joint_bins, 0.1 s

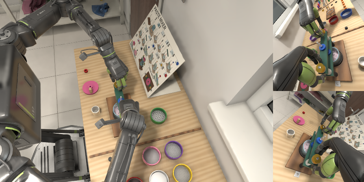R joints 79 50 -78 110 101 -61 -26, 423 -95 160, 0 3 -100, 13 99 3, 38, tips 15 20 124, 23 73 126, 6 73 125, -10 40 66, -21 39 59. L joints 86 50 -87 118 86 -52 3, 423 78 159, 1 -3 -100, -41 91 -3, 38, tips 15 -20 124, 24 -73 125, 6 -73 125, -10 -41 65, -21 -38 58. Torso joints 383. Base. Camera 366 -435 916, 15 51 -85, 97 -26 2

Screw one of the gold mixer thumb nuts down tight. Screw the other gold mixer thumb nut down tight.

128 117 130 112 143 107 91 101 128 128 128 128 128 128 128 128 128 128 128 128 128 128 128 116 123 143 140 95 102 179 102 128 128 128 128 128 128 128 128 128 128 129 129 128 127 129 127 128 128 128
